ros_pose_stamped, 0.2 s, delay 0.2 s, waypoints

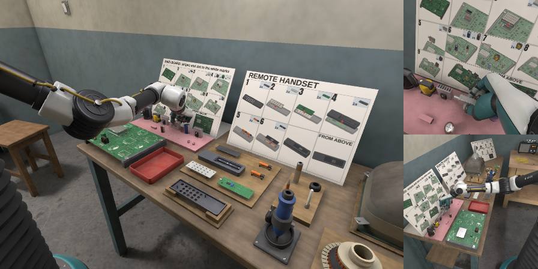R 536 -572 46, 28 38 -88, 80 -60 0, 3, tips 15 34 125, 16 60 126, 6 43 74, -10 40 66, -22 39 60. Base. Camera -355 -707 465, 88 2 -48, 2 -100 0
pose: {position: {x: 0.5365, y: -0.5718, z: 0.0459}, orientation: {x: -0.866, y: -0.436, z: -0.219, w: 0.110}}
gripper: {position: 0.0030}
thumb: {thumb_x: 0.0153, thumb_y: 0.0335, thumb_z: 0.1248}
index: {index_x: 0.0157, index_y: 0.0597, index_z: 0.1258}
middle: {middle_x: 0.0062, middle_y: 0.0435, middle_z: 0.0742}
ring: {ring_x: -0.0099, ring_y: 0.0402, ring_z: 0.0663}
little: {little_x: -0.0217, little_y: 0.0391, little_z: 0.0600}
base: {forward: 0.0000, left: 0.0000, turn_left: 0.000}

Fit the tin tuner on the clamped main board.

pose: {position: {x: 0.5374, y: -0.5709, z: 0.0461}, orientation: {x: -0.866, y: -0.436, z: -0.219, w: 0.110}}
gripper: {position: 0.0000}
thumb: {thumb_x: 0.0163, thumb_y: 0.0457, thumb_z: 0.1203}
index: {index_x: 0.0177, index_y: 0.0476, index_z: 0.1214}
middle: {middle_x: 0.0062, middle_y: 0.0434, middle_z: 0.0712}
ring: {ring_x: -0.0099, ring_y: 0.0402, ring_z: 0.0633}
little: {little_x: -0.0207, little_y: 0.0391, little_z: 0.0570}
base: {forward: -0.0001, left: 0.0002, turn_left: 0.001}
